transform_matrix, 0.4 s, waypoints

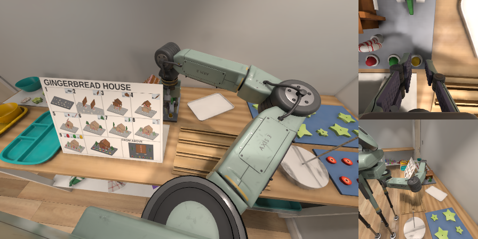R 637 146 917, 1 1 -100, 12 -99 -1, 24. Base. Head 13 50. Camera 231 17 1342, 63 14 -77, 22 -98 0
matrix: 0.993 0.118 0.010 0.637 0.118 -0.993 0.008 0.146 0.011 -0.007 -1.000 0.917; gripper: 0.024
base: 0.000 0.000 0.000
head: 0.220 0.872

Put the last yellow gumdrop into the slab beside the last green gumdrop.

matrix: 0.993 0.117 0.009 0.671 0.117 -0.993 0.007 0.107 0.010 -0.006 -1.000 0.984; gripper: 0.040
